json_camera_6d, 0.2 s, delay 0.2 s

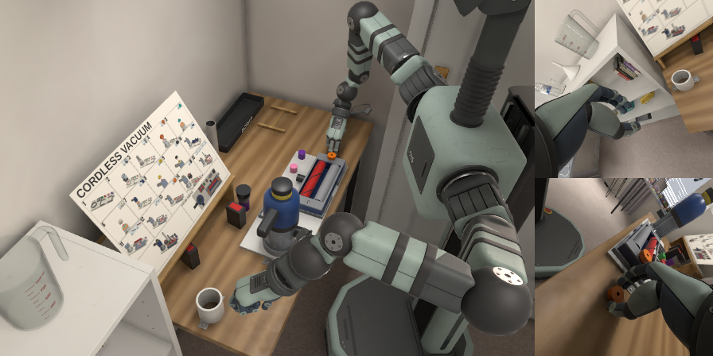R 240 -102 1602, 0 70 72, -41 66 -63, 34, tips 13 17 104, 20 64 105, 6 64 105, -8 34 54. L -25 243 869, 1 70 72, 100 -2 0, 26, tips 13 -20 105, 20 -58 106, 6 -58 105, -9 -34 55. Base. Camera 1092, 0 -70 -71
{"right": {"position": [0.240, -0.102, 1.602], "rotation": [0.910, 0.295, -0.290, -0.414, 0.655, -0.632], "gripper": 0.034, "thumb": [0.013, 0.017, 0.104], "index": [0.020, 0.064, 0.105], "middle": [0.006, 0.064, 0.105], "ring": [-0.008, 0.034, 0.054]}, "left": {"position": [-0.025, 0.243, 0.869], "rotation": [-0.016, -0.717, 0.697, 1.000, -0.020, 0.003], "gripper": 0.026, "thumb": [0.013, -0.020, 0.105], "index": [0.020, -0.058, 0.106], "middle": [0.006, -0.058, 0.105], "ring": [-0.009, -0.034, 0.055]}, "base": [0.000, 0.000, 0.000]}

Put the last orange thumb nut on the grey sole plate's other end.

{"right": {"position": [0.241, -0.099, 1.605], "rotation": [0.910, 0.296, -0.290, -0.414, 0.655, -0.632], "gripper": 0.033, "thumb": [0.013, 0.017, 0.104], "index": [0.020, 0.061, 0.105], "middle": [0.006, 0.061, 0.105], "ring": [-0.008, 0.034, 0.056]}, "left": {"position": [-0.025, 0.243, 0.868], "rotation": [-0.016, -0.718, 0.695, 1.000, -0.020, 0.003], "gripper": 0.026, "thumb": [0.013, -0.020, 0.105], "index": [0.020, -0.058, 0.106], "middle": [0.006, -0.058, 0.105], "ring": [-0.009, -0.034, 0.055]}, "base": [0.000, 0.000, 0.000]}
